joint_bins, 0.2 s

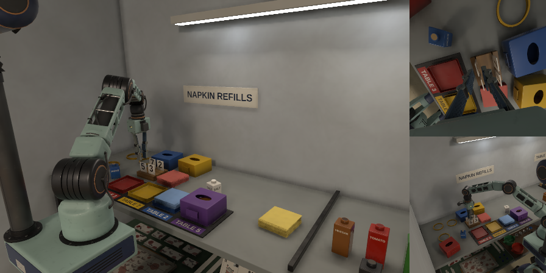R joints -30 52 13 56 -12 72 -48, 554 381 112, 1 0 -100, 100 -1 1, 24. Torso joints 337. Base. Camera -327 -666 562, 77 58 -27, 59 -81 -3

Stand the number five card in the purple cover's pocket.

128 128 128 128 128 128 128 44 128 128 128 128
